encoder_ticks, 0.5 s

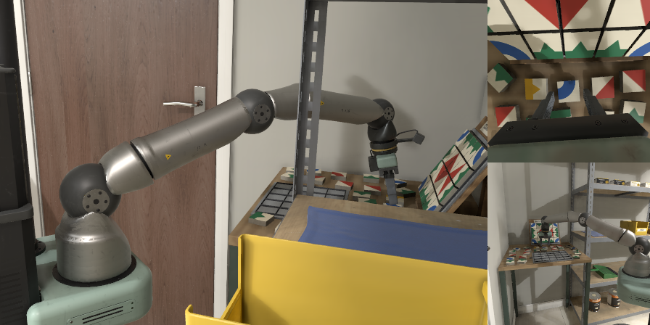R joints 8 62 -3 37 -7 69 -140, 783 -159 39, 17 -19 -97, -75 -67 0, 57. Torso joints 406. Base. Camera -231 -885 443, 56 78 -27, 82 -58 3
2143,2753,2012,2472,1971,2836,460,57,406,0,0,2048

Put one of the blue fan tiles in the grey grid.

2142,2756,2012,2505,1968,2795,467,57,406,0,0,2048
